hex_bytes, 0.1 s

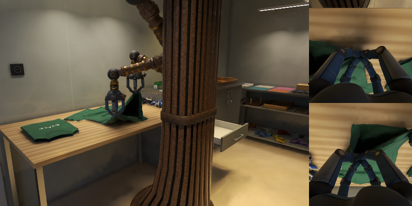R -151 300 1706, 0 100 0, -100 0 -2, 4, tips 0 -12 172, 11 -3 172, 0 12 172, -13 1 172. L -273 419 1473, 0 100 0, 1 0 -100, 8, tips 0 13 173, 12 0 172, 0 -14 173, -12 0 172. Base. Camera 1319, 0 22 98, 100 0 0

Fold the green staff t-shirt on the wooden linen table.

82782385A800800800FFF80080080080080080080080080080080080080780A81A800800800FFF800800800800800800800800800800800800800800800
